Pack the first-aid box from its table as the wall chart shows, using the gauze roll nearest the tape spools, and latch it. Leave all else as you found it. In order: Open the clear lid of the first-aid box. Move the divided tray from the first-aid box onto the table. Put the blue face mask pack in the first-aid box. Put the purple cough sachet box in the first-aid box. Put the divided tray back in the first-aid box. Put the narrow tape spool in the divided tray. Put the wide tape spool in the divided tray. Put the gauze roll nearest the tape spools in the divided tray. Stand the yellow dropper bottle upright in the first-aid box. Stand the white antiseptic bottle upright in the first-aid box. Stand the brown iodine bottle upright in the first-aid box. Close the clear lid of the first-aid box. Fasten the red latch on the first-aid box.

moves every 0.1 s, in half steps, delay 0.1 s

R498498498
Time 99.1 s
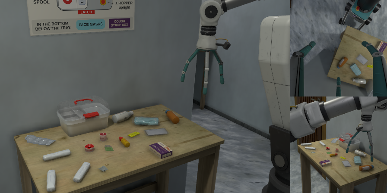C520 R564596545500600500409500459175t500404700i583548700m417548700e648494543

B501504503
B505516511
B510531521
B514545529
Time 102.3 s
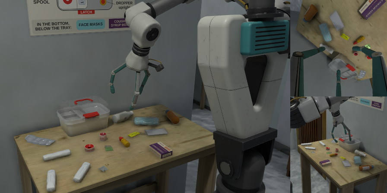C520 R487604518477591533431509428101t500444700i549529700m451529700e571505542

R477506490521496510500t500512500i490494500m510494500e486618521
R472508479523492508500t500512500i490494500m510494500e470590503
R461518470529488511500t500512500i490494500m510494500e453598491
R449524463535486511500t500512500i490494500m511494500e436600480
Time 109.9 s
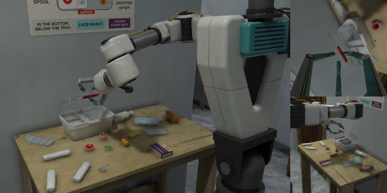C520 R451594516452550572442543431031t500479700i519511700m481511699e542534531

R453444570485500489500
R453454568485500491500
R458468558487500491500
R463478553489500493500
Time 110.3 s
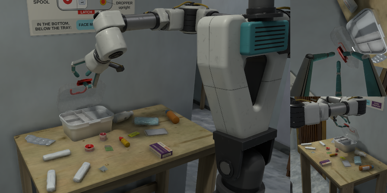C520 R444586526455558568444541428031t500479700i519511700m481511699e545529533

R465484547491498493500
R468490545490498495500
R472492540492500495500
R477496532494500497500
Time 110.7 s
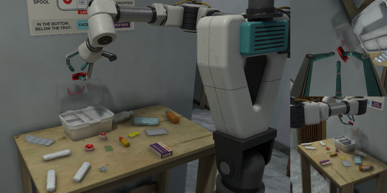C520 R438583535458565564446538425030t500479700i519511700m481511699e546529533

R484500519
R491506507
R500506498
R505502490
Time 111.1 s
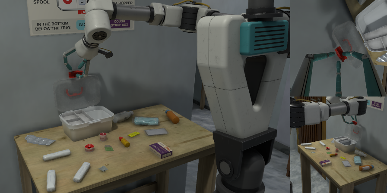C520 R435584540459567562446537424030t500479700i519511700m481511699e546530533

R510498481
R517498469
R531502447496502500500e500496500
R541508430490504497500
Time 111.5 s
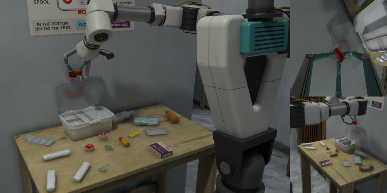C520 R437584537458567562446537424030t500479700i519511700m481511699e546529533

R537516429478508496500
R524526442469514493500
R507536465461518490500
R496542478457522488500
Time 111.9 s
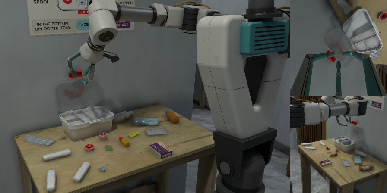C520 R443588525463575554443528423030t500479700i519511700m481511699e545532533

R489542487455522488500
R487544489455524488500
R487544491457524488500
R485546489457526486500
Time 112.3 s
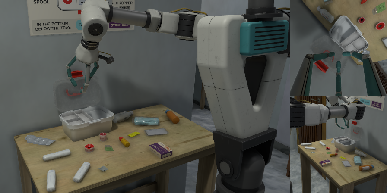C520 R443597522476590536434512426030t500479700i519511700m481511699e541539529

R485546491459526484500
R487546491460526482500
R487544491464526480500
R489540491465524483500
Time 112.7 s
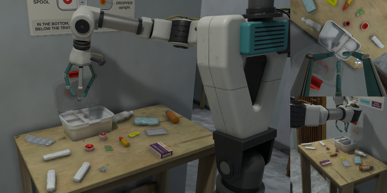C520 R441606519490598515423502436030t500479700i519511700m481511699e535544523

R491532491473518485500
R495522493483512490500
R496510496492506495500
hold
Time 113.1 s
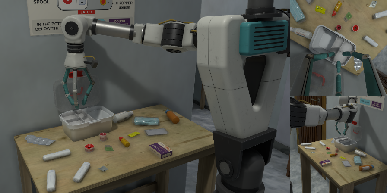C520 R440611518499600501418500443030t500479700i519511700m481511699e530545518

hold
hold
R502512498t500501500i499500500
R504526496500498500500m501499500
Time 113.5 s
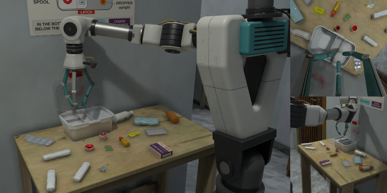C520 R440612517500600500417500444030t500479700i519511700m481511699e530545517

R505548494
R505560494500496498500
R504558496
R502546496
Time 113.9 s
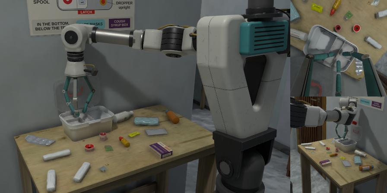C520 R441621517501600500418500443028t500480700i518511700m482510699e530550517

R502526498
hold
hold
hold
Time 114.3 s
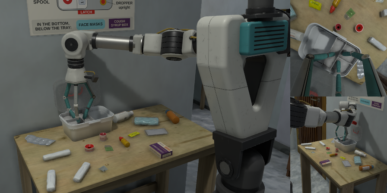C520 R441625517501600500418500443028t500480700i518511700m482510699e530552516

Rt500503500i498498500m502499500
Rt500505500i496497500m504498500
Rt500505500i496497500m504498500
Rt500505500i496498500m504498500
Rt500505500i496498500m504498500
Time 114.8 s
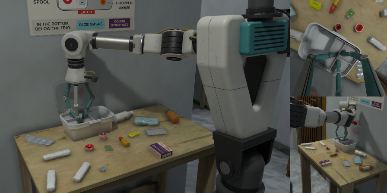C520 R441625517501600500418500443019t500485700i514508699m486508699e530552516

Rt500505500i496498500m504498500
Rt500505500i496498500m504498500
Rt500505500i496498500m504498500
Rt500505500i496498500m504498500
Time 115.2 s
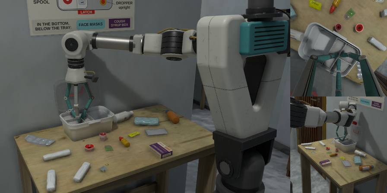C520 R441625517501600500418500443007t500492700i509506700m491506699e530552516

Rt500501500i495497500m499500500
R500500496t500500499
Ri494496499m500500499
Rt500506498i495496497m506497498
Rt500511497i491494496m512494496
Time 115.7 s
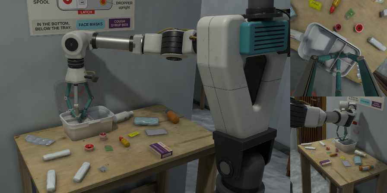C520 R441625517501600500418500443006t500491700i506504700m489505700e530552516

Rt500514495i487492494m516492494
Rt500512496i488492495m513493495
Rt500509497i491493496m510494496
Ri492493496
R498496498
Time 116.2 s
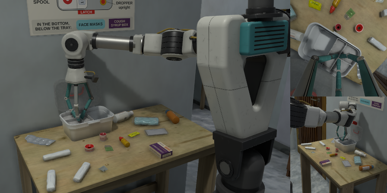C520 R441625517501600500418500443002t500494699i505504699m491505699e530552516

R498484498
R500468496
R505446492
R513434485
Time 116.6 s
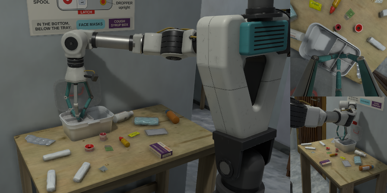C520 R441623517501600500418500443002t500494699i505504699m491505699e530551516

R534442461
R557462433m508492496
R577486411
R586506400i491493496m509491496
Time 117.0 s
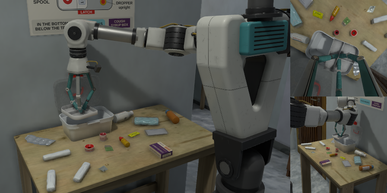C520 R447613510500600500418500443002t500494699i505504699m492506699e537550523

R590520396t500511496i490493495m510490495
R592526396t500512496i488492495m512489495
R594530398498498500500t500512495i487492494m512489494
R596532401i488492494
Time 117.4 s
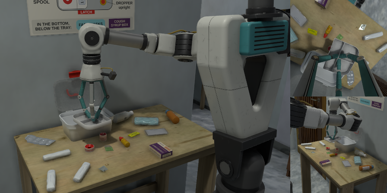C520 R461616495500600501418500443002t500494699i505504699m493505699e543556527

R598540403e541592488
R595548409e542640456
R582560423t500511497i490493496m509489496e546654440
R564568444t500509497i493495497m507491496e545626446
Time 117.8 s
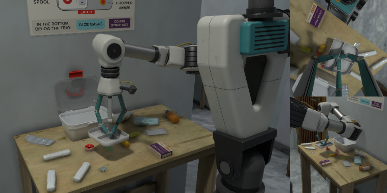C520 R479624476499600500419499442001t500494699i505503699m493505699e552578523

R537570465e538580463
R518564484m507491496
R505550494
R500536498
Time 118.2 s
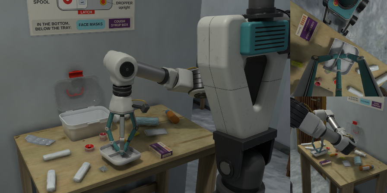C520 R486636471500600500418499442002t500493700i505504699m492505699e558589518

R500520498
hold
hold
hold
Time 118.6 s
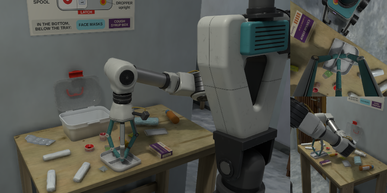C520 R486640471500600500418500442002t500493700i505504699m492505699e559590518

Rt500505498i496497498m504495498
R498500498500498500500t500499500i500499500m501500500
Ri501500500m499500500
R500498498t500499500i501501500m498501500
R500486498t500498500i502501500m498501500
R500472500t500497500i502501500m497501500
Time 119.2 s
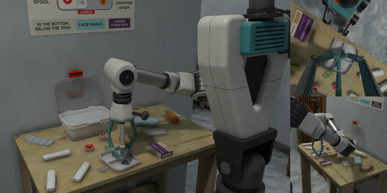C520 R486640471500600500419500441006t500491700i507505700m491506699e559590518

R503454512502498500500t500491500i508504500m492504500
R509444529502490500500t500488500i511506500m490506500
R520448562500476500500m493504500e525450557
R528458591500464500500m498501500e549428579
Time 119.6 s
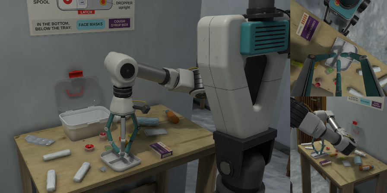C520 R487632474500600500421500439028t500480700i516510700m481511699e559585522

R535472614500456500500e569408595
R539480622500452500500e580416584
R540488624500452500500
R538492626500452500500
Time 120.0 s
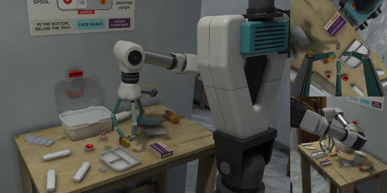C520 R493628493499600500439500420031t500478700i519511700m481511699e572571537

R538494626500450500500
R538494628500450500500
R538496626502450498500
R538496626502450500500
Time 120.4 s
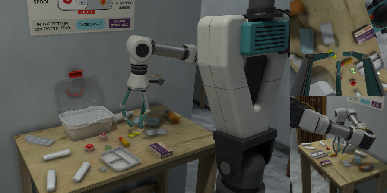C520 R500627516499600499465499406031t500478700i519511700m481511699e586565543

R537496620502452500500
R534496610500456500500
R526496585502466500500
R517496558502476500500
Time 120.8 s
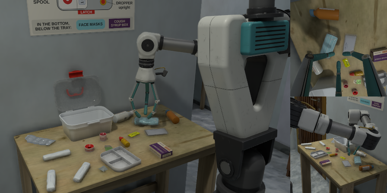C520 R506627536499600499492499400031t500478700i519511700m481511699e595560546

R509498529
hold
hold
hold
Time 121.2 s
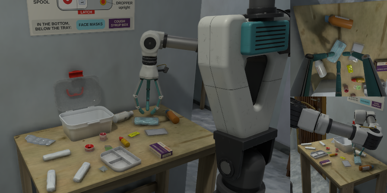C520 R507627542499600500500500400031t500478700i519511700m481511699e597559546

R500504496t500498500i503501500m498501500
R500512496500502498500t500492500i507504500m493504500
R500522496t500487500i512506500m489507500
R500528496500504498500t500484500i514508500m486508500
R502530496t500484500i515508500m485508500
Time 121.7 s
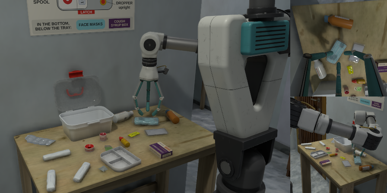C520 R508629542500600500499500400053t500466700i528516700m472517700e596561546

R502530496502504500500t500484500i515509500m485508500
R500530498t500488500i511507500m489507500
R500532498
R500530498m497502500
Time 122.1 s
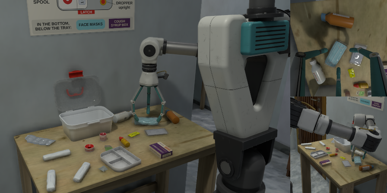C520 R508635542500600501497501400093t500447700i546527700m455526700e597563545

R500526498500500500500
R500516498
hold
hold
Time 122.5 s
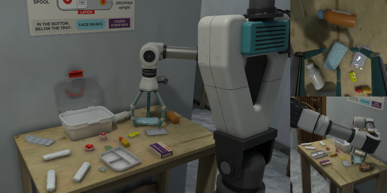C520 R508639542500600500497500400095t500446700i546527700m453527700e597565544

hold
Rt500502500i498498500m502499500
Rt500508500i493496500m507496500
Rt500512500i490494500m510494500
Rt500512500i490494500m510494500
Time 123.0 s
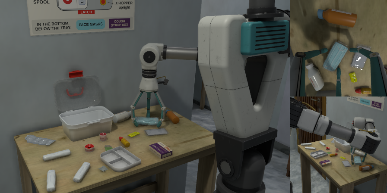C520 R508639542500600500497500400080t500455700i540523700m460524700e597565544

Rt500501500i499499500m501499500
Rt500506499i493496499m507496499
R498496498t500509498i490494498m511494498
R498484498
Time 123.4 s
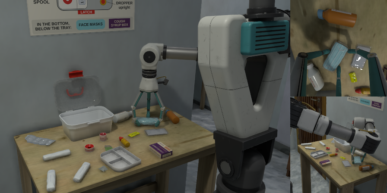C520 R508639542500600500497500400062t500462699i532519699m468519699e597565544

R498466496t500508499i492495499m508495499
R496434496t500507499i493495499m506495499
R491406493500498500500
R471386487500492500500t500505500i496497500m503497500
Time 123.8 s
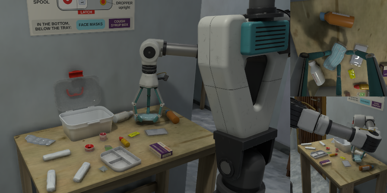C520 R508633542500600500497500400053t500466698i528516699m472517698e597563545

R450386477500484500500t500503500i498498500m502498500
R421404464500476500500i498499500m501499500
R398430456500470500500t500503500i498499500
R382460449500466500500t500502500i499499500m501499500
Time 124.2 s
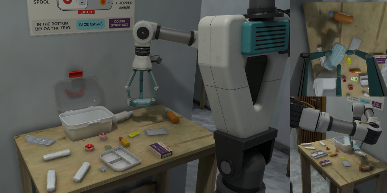C520 R496614537500600500509500400055t500466699i529518699m471518699e583554546

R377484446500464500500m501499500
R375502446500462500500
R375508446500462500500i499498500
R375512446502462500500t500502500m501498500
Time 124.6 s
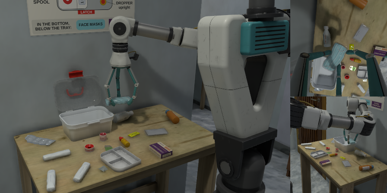C520 R475613528501600499531499405058t500465699i530518700m470518699e562551540

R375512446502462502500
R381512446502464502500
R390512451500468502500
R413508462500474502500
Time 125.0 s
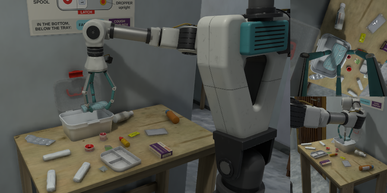C520 R454615519501600500551499414059t500464700i530518700m469518700e542549528

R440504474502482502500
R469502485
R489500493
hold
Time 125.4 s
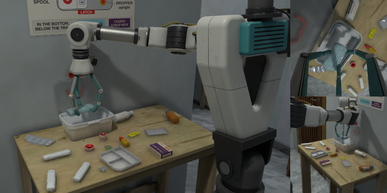C520 R446616516501600500558500418059t500464700i530518700m469518700e535547522

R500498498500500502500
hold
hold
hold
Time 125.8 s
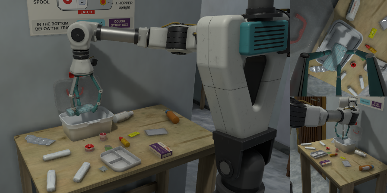C520 R446616516500600500558500418059t500464700i530518700m469518700e535548523

hold
hold
hold
hold
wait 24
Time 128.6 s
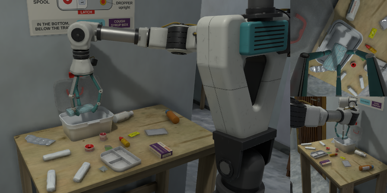C520 R446616516500600500558500418059t500464700i530518700m469518700e535548523

hold
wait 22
R500512496500504500500
R500530496500506500500
R500564498500506500500
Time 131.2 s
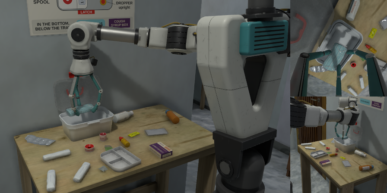C520 R446617516500600500557500418059t500464700i530518700m469518700e535548523

R498588498500504500500
R500594498
R500582498
R500558498
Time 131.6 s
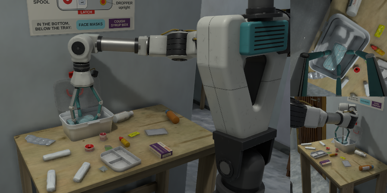C520 R446632516500600500555500416059t500464700i530518700m469518700e535556520

R500540498
hold
R500508498
hold
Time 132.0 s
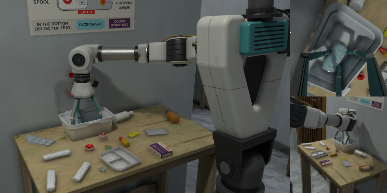C520 R446639516500600500555500416059t500464700i531518700m469518700e535558519

hold
hold
hold
hold
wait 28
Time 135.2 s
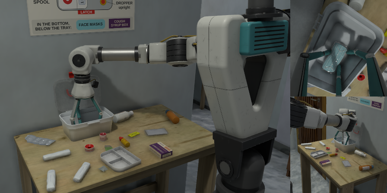C520 R446639516500600500555500416059t500464700i531518700m469518700e535558519

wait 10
Rm501499500
R500498498500498500500t500501500i500499500m499500500
Rt500496500i504502500m496501500
Rt500493500i506503500m495502500
Rm495502500
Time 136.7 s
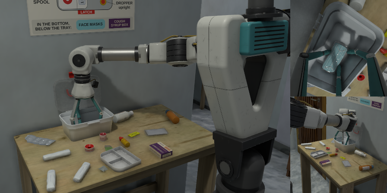C520 R446639516500600500555500417066t500461700i534520700m467520700e535558519

R500496496t500497500i503501500m496502500
R500484496m498501500
R500466496500502500500t500500499
R500434498t500501500
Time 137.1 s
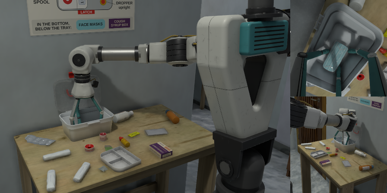C520 R446637516500600499555500417074t500456699i537522700m462522700e535557520

R500408498i500500499
R502398496
R509404493500496500500m501500500
R534428485500480500500
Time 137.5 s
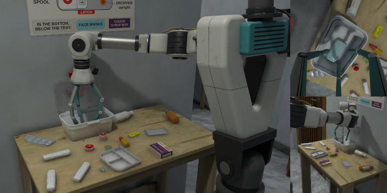C520 R446623516499600500555500416073t500457700i537522699m462522700e536552522

R561450474500462500500
R594476463500444500500
R613494454500432500500
R625510450500426498500
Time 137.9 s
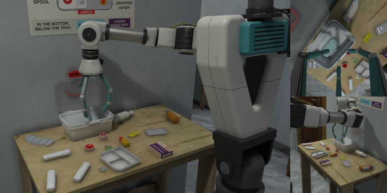C520 R459615511498600500576501435073t500457700i537522699m463522700e547550532

R627518448500424498500e588530545
R626522446500424498500
R626522446500424498500
R626522446500424498500
